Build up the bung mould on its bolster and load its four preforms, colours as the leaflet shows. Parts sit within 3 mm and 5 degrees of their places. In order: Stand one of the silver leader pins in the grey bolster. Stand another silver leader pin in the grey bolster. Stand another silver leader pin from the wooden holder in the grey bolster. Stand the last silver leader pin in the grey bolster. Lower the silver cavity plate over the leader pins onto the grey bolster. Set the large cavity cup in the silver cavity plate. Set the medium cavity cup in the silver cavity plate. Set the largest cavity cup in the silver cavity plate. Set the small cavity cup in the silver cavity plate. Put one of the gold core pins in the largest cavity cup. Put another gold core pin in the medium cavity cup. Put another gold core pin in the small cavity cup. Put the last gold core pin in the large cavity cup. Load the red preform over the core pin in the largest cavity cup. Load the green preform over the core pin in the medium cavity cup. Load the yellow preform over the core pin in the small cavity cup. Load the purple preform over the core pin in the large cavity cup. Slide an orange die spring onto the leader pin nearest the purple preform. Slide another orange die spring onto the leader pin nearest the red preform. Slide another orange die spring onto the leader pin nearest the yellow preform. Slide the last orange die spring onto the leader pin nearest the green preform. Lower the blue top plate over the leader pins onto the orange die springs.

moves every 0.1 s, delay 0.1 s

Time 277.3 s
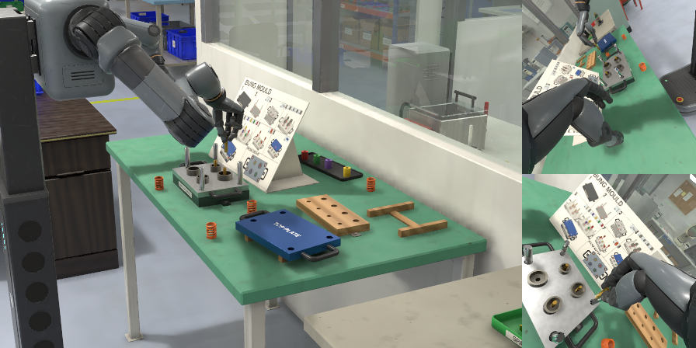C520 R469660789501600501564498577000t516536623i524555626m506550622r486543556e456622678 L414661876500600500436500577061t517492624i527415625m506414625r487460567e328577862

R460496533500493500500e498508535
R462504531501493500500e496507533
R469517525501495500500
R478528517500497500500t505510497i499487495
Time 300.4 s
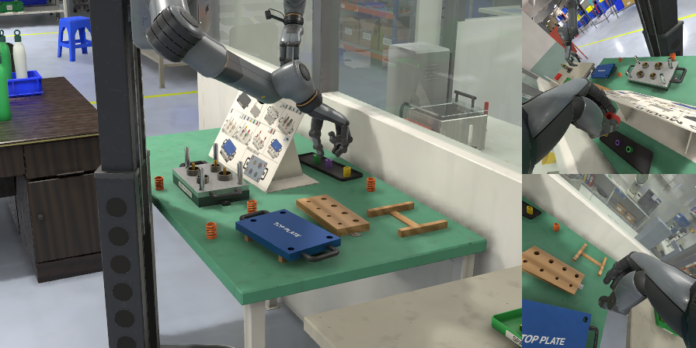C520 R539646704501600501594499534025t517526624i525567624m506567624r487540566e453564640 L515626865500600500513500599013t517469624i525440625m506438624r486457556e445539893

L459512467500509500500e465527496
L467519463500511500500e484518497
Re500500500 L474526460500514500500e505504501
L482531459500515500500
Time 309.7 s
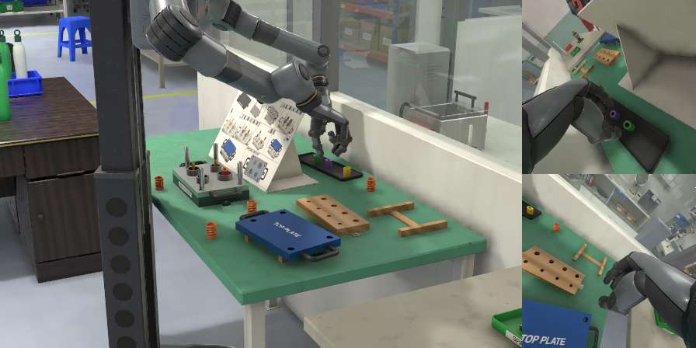C520 R539646704501600500594499534025t517526624i525567624m506567624r487540566e453564640 L543679866500600499485501599044t517483624i526423625m506423625r487460566e468587878

L500529499
L499519499501501500500
L499509501
L499503500501500500500
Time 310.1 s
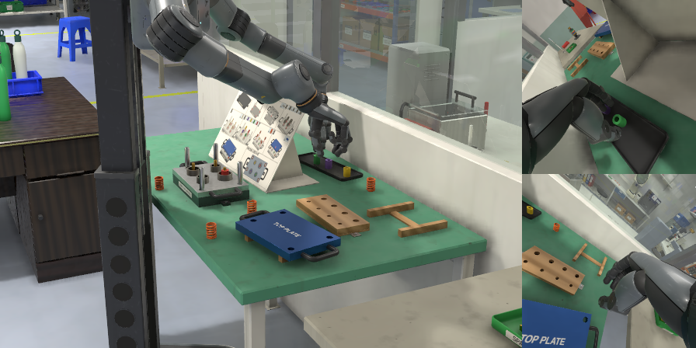C520 R539646704501600500594499534025t517526624i525567624m506567624r487540566e453564640 L543692866500600500486500599044t517483624i526423625m506423625r487460566e474593871

L500500500
hold
hold
hold
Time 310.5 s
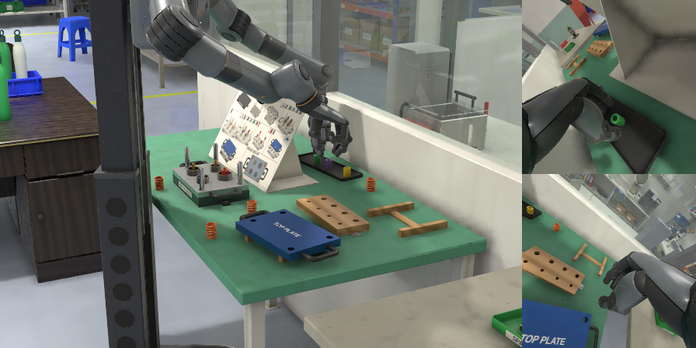C520 R539646704501600501594499534025t517526624i525567624m506567624r487540566e453564640 L543693866500600500486499599044t517483624i526423625m506423625r487460566e474593871

L500503499t500496500i500504500m500504500
L501507498t500494500i499506500m500506500
L501513498499500499500m500506500
L501516498t500495500i499506500m500506500
L500514499t500495500i499506500m500506500
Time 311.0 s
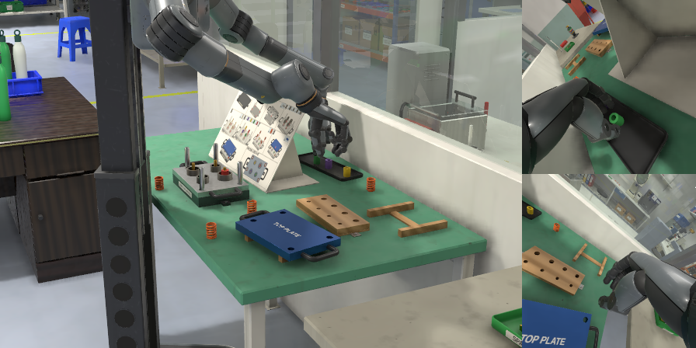C520 R539646704501600500594499534025t517526624i525567624m506567624r487540566e453564640 L543696865500600500486500599034t517478624i526428625m506428625r487460566e477595868

L500508499t500495500i499506500m500506500
L499504500t500495500i499507500m500506500
Lt500495500i499507500m500506500
L500500500t500495499i499507499m500506499
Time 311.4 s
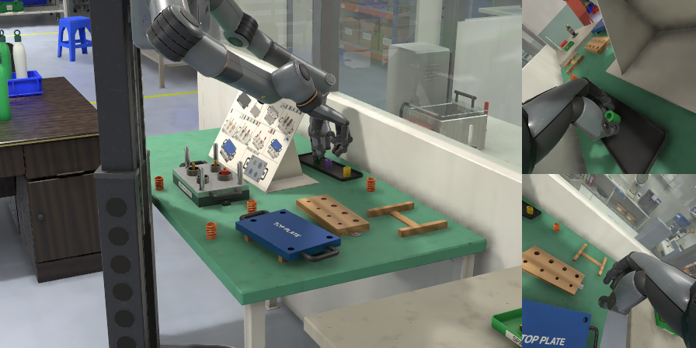C520 R539646704501600501594499534025t517526624i525567624m506567624r487540566e453564640 L543700865500600499486501599021t517473624i525435625m506435625r487460566e480596864

Lt500499499m500507499
Lt500495499i500503499m500502499
Lt501490498i500503499m500502499r500499498
Lt501486497i500504499m500503498r500500497
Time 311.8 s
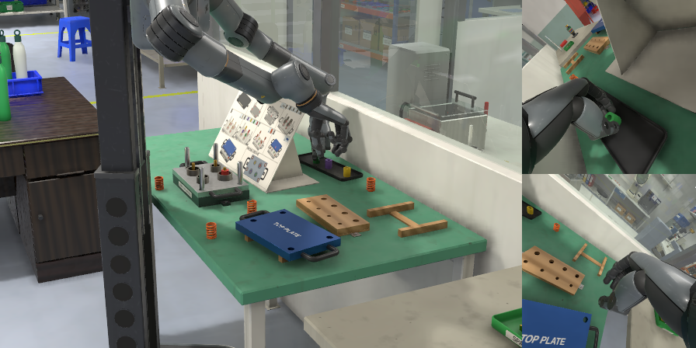C520 R539646704501600500594499534025t517526624i525567624m506567624r487540566e453564640 L543700865500600500486501599016t517473624i525440625m506440625r487460566e480596864

Lr500500497
Li499507498m500506497r500500497
Lr500500497
Lr500500497
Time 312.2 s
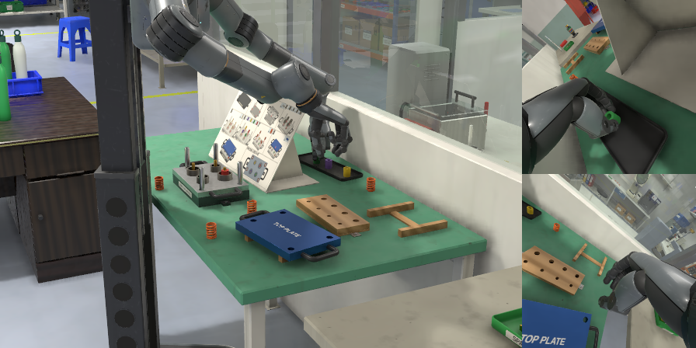C520 R539646704501600501594499534025t517526624i525567624m506567624r487540566e453564640 L543700865500600500486501599013t517469624i525440625m506439625r487460563e480596864

hold
L500499500r500500497
L500493500
L500485500
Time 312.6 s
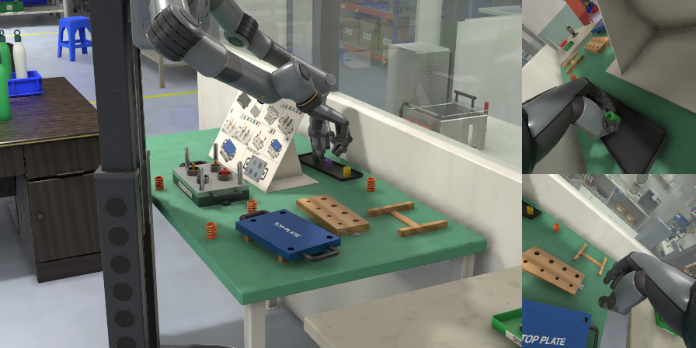C520 R539646704501600501594499534025t517526624i525567624m506567624r487540566e453564640 L543700865500600500486501599013t517469624i525440625m506440625r487460560e480596864

L500474501r500499499
L500464501
L499455500e477477529
L498450499r500499499e479472529
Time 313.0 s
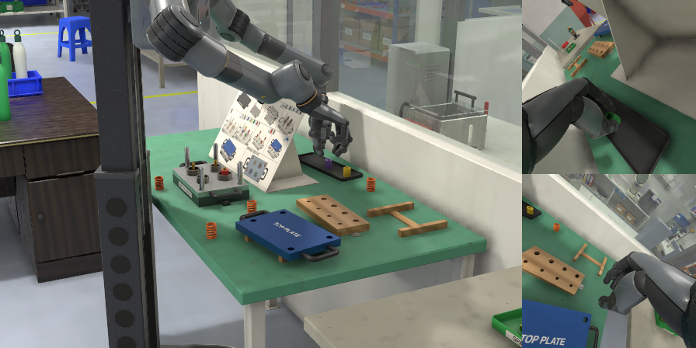C520 R539646704501600501594499534025t517526624i525567624m506567624r487540566e453564640 L543689865500600500486500599013t517469624i525440625m506440625r487459558e472592873

L498447499
L498445498
L498444498
L498445499
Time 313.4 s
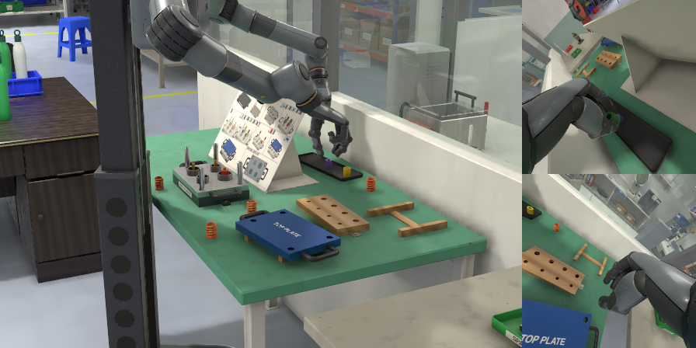C520 R539646704501600501594499534025t517526624i525567624m506567624r487540566e453564640 L542664865501600501486500599013t517469624i525440625m506440625r487458557e462576886

L498445499
L498445498e491464512
L494446493e490460511
L490450485e488459509
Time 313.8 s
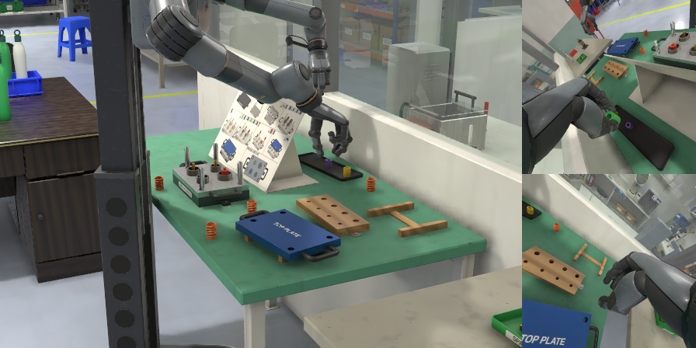C520 R539646704501600500594499534025t517526624i525567624m506567624r487540566e453564640 L541643864501600501486499599013t517469624i525440625m506440625r487458557e458565891

L482462472499505500500
L476474462499511500500
L473487456499512501500
L472496454499511501500
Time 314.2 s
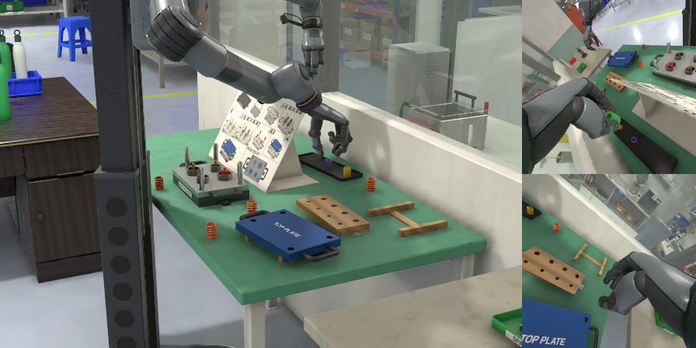C520 R539646704501600500594499534025t517526624i525567624m506567624r487540566e453564640 L533626853501600500494500600013t517469624i525440625m506440625r487458557e453550893

L471502454500511500500
L471505455500512500500e502498500
L469510458499512500500
L469514462499513500500
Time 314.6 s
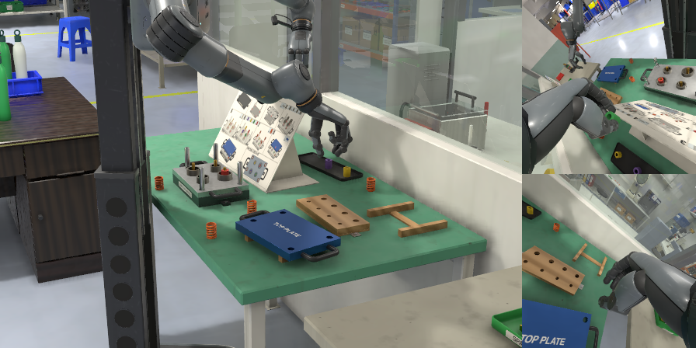C520 R539646704501600500594499534025t517526624i525567624m506567624r487540566e453564640 L521626833500600501511499599013t517469624i525440625m506440625r487458557e453547893

L470518468499516500500
L472521474500518500500
L471526477500519500500
L470529479500519500500
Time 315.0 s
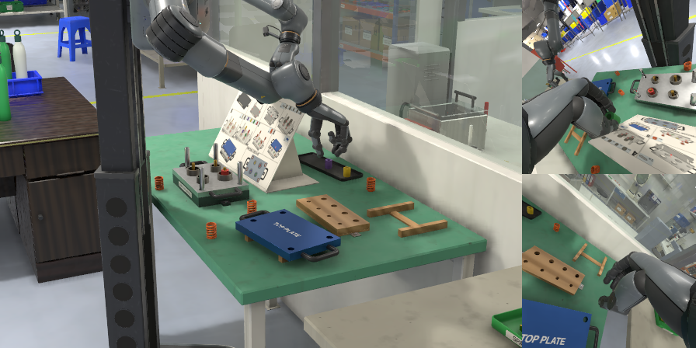C520 R538646704501600501594499534025t517526624i525567624m506567624r487540566e453564640 L508634819501600500534499594013t517469624i525440625m506440625r487458557e455556893

L468530479500519500500
L468531479500519500500
L468531479500519500500
L468531479500519500500
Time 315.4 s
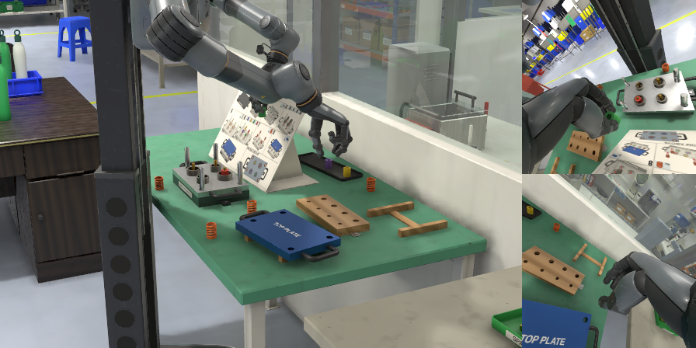C520 R539646704501600500594499534025t517526624i525567624m506567624r487540566e453564640 L495647810501600500559499581013t517469624i525440625m506440625r487458557e457570890

L468531479500519500500
L469530480500519500500
L470526482500519500500t500489497m500505499r500499500
L471523484500518500500
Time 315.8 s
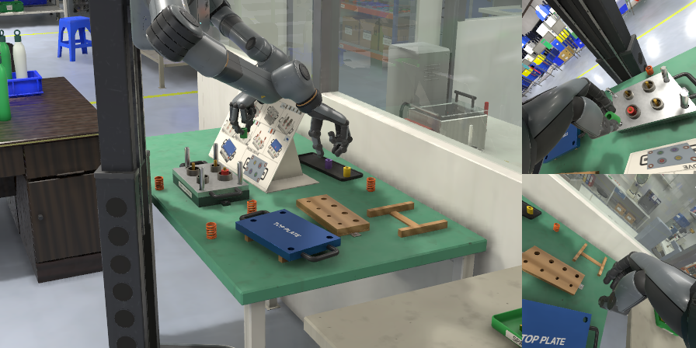C520 R539646704501600500594499534025t517526624i525567624m506567624r487540566e453564640 L482661801501600500579499561013t517469624i525440625m506440625r487458557e459584883

L467521485500513500500
L462519485500508500500
L458515486500505500500
L459513489500503500500
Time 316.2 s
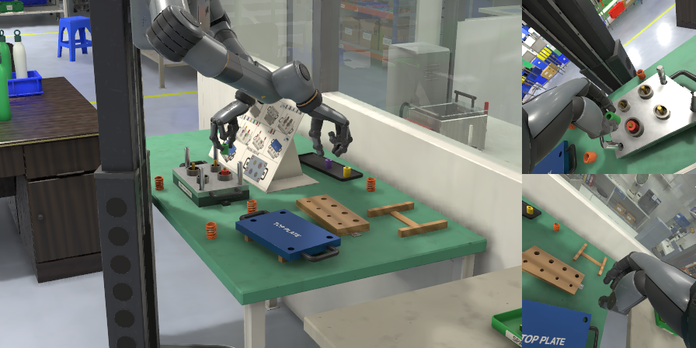C520 R539646704501600500594499534025t517526624i525567624m506567624r487540566e453564640 L468670794500600501590499544013t516469624i525440625m506439625r486457557e457593877

L468513492499502500500
L479514495499502500500
L490511498
L497507500
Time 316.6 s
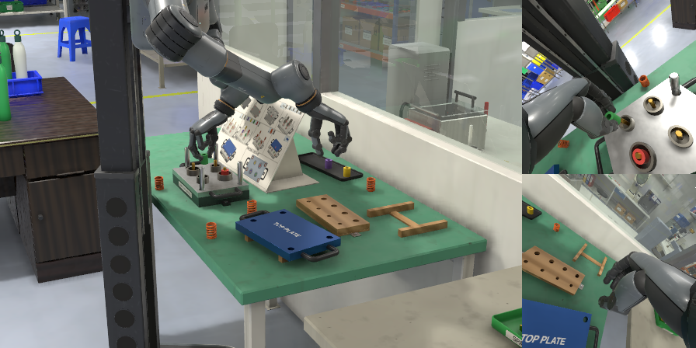C520 R538646704501600501594499534025t517526624i525567624m506567624r487540566e453564640 L454676790501600500592499540013t516469624i525440625m506439625r486457557e452597874

L500503500
hold
hold
hold
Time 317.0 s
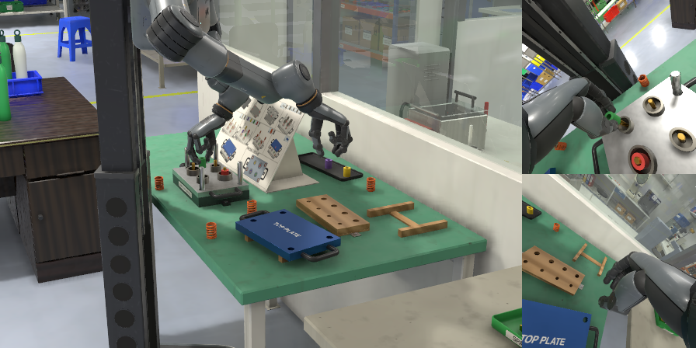C520 R539646704501600501594499534025t517526624i525567624m506567624r487540566e453564640 L453678790500600500592500540013t516469624i525440625m506439625r486457557e452598874

L500502501
L501504502499500500500t502489497m500506497
L500505502
L500505503499500501500
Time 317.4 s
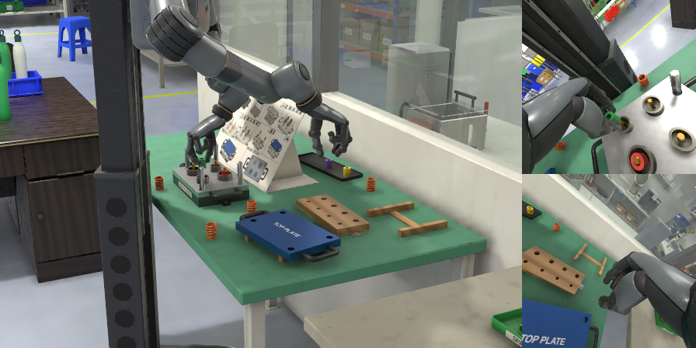C520 R539646704501600501594499534025t517526624i525567624m506567624r487540566e453564640 L453679790500600499592500540013t516469624i525440625m506439625r486457557e452597874

L500505502
L500505501
L500504500
L500505500
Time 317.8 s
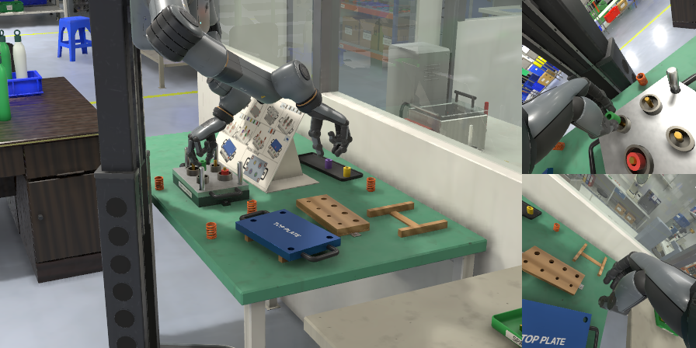C520 R539646704501600500594499534025t517526624i525567624m506567624r487540566e453564640 L453681791499600498592501540013t517469624i525440625m506440625r486457557e452597874

L500505500
L500505500
L500505500
L500505500
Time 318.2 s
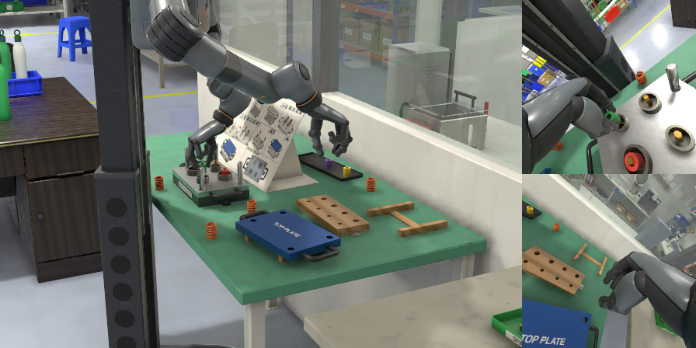C520 R539646704501600501594499534025t517526624i525567624m506567624r487540566e453564640 L453683791499600498592501540013t517470624i525440625m506440625r486457557e452598873

L500505500
L500505500
L500505500
L500505500
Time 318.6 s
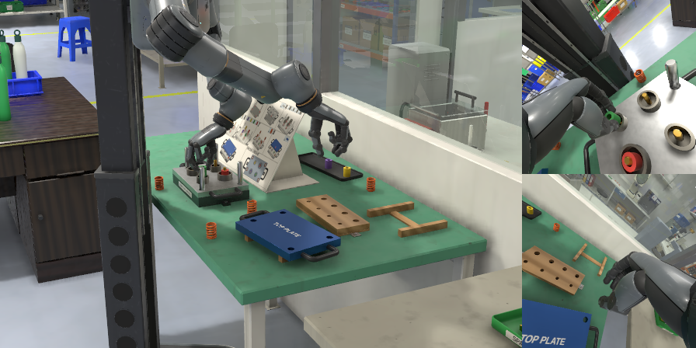C520 R539646704501600501594499534025t517526624i525567624m506567624r487540566e453564640 L453686791499600499592501540013t517470624i525440625m506440625r486457557e452599872

L500505499
L500505499
L501505500
L501505500
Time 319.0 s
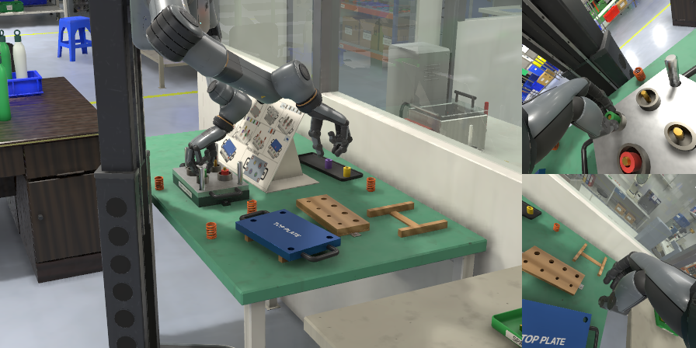C520 R539646704501600501594499534025t517526624i525567624m506567624r487540566e453564640 L453688791499600498592501540014t517470624i525440625m506440625r486457557e452600871

hold
hold
L500500500
hold
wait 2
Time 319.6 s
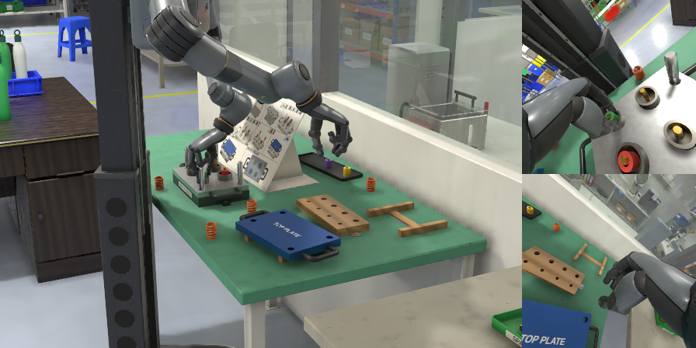C520 R539646704501600501594499534025t517526624i525567624m506567624r487540566e453564640 L453689791499600498592501540014t517470624i525440625m506440625r486457557e452600871

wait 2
L500499501t500494499i500503499m500502499
Lt500499500i500501500m500501500
L500499500t500501500i500499500m500499500
Lt500501500i500498500m500498500
Lt500502500i500498500m500498500
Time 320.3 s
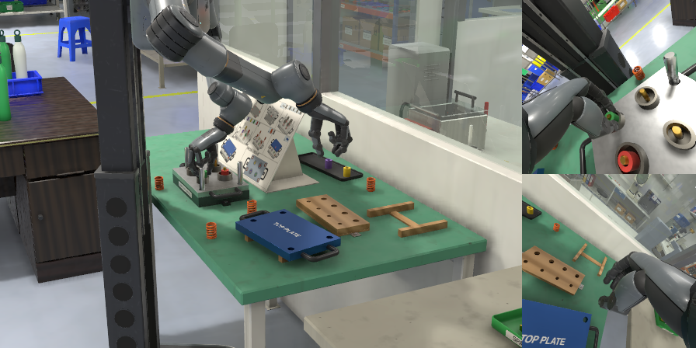C520 R539646704501600501594499534025t517526624i525567624m506567624r487540566e453564640 L453689791499600498592501540016t517472624i525439625m506439625r486457557e452600871

Lt500502500i500497500m500497500
Lt500507499i501489499m500490499r500501504
Lt500508499i501489499m500489499r500501505
Lt500506500i501492500r500501505
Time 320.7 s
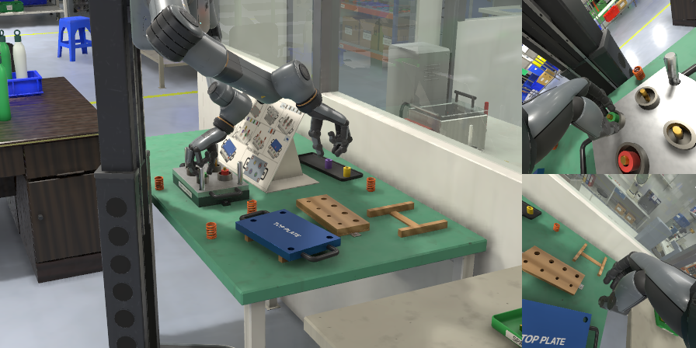C520 R539646704501600501594499534025t517526624i525567624m506567624r487540566e453564640 L453689791499600498592501540024t517475624i525434625m506434625r486457558e452600871

Lt500502500m500497500r500501505
L501496500t500503500i500497500m500497500r500501504
L503489501t500503500i500497500m500497500r500501504
L513482504500499500500i500497500
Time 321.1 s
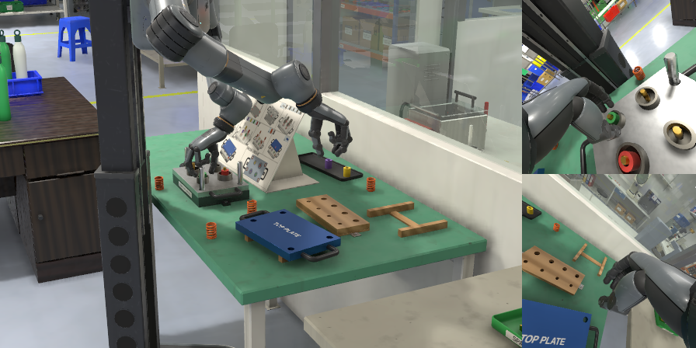C520 R539646704501600501594499534025t517526624i525567624m506567624r487540566e453564640 L453688791499600498592501540038t517480624i526426625m506426624r487459564e452600871

L529476507500497500500
L542473510500495500500
L546472511500495500500
L542473509500493500500
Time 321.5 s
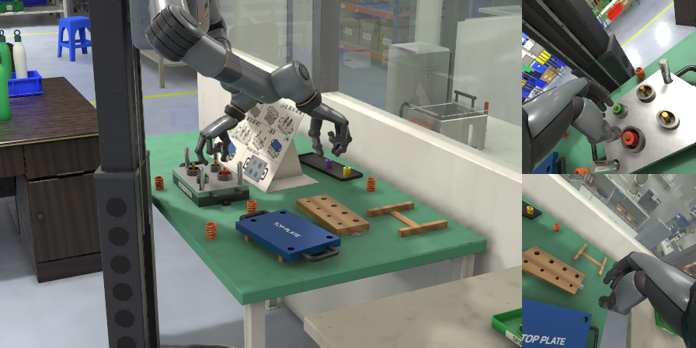C520 R538646704501600501594499534025t517526624i525567624m506567624r487540566e453564640 L464678794500600498590501543043t517483624i526423625m506423624r487460567e457595875

L534476506500488500500
L530477505500484501500
L529475504500482501500
L531473504501481500500
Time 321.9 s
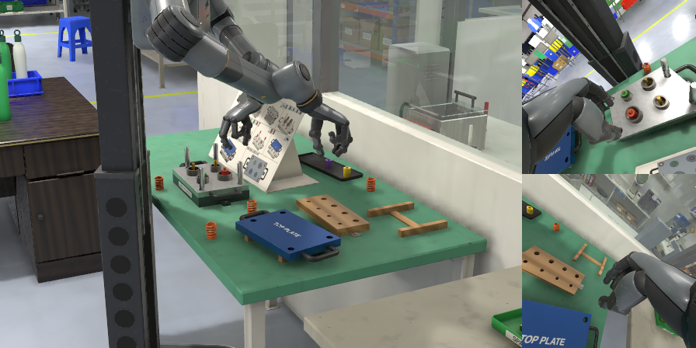C520 R539646704501600501594499534025t517526624i525567624m506567624r487540566e453564640 L480667797500600498582501558043t517483624i526423625m506423624r487460567e461588880

L533472504501481500500
L534471504500481500500
L534471504500482500500e500488507
L533471504500482500500
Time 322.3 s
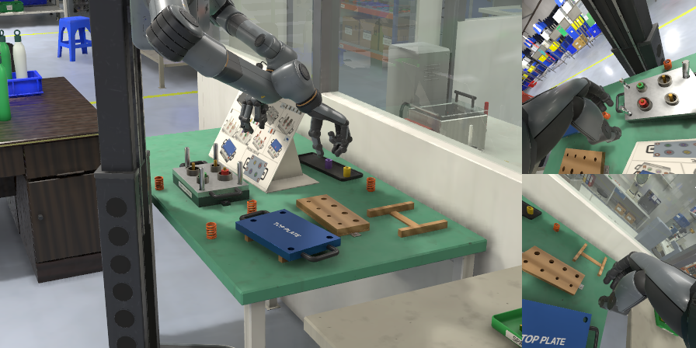C520 R539646704501600501594499534025t517526624i525567624m506567624r487540566e453564640 L494655798500600499562501578043t517483624i526423625m506423624r487460567e462582884

L533471504500481500500
L533471504500481500500
L533472505500481500500
L533474506500481500500
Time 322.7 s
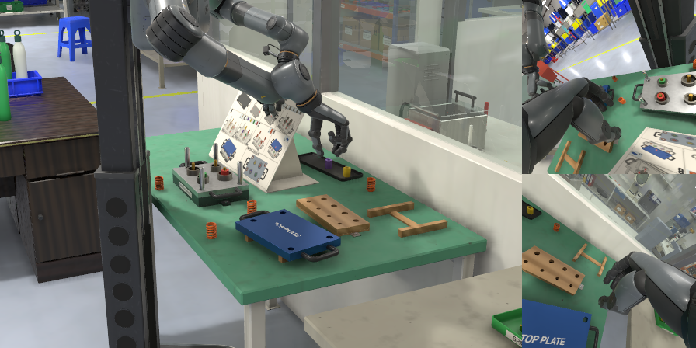C520 R539646704501600501594499534025t517526624i525567624m506567624r487540566e453564640 L508642800500600499538501592043t517483624i526423625m506423624r487460567e462577886

L532477507501482500500
L533479510501483500500
L535482514500484500500
L538485520500485500500
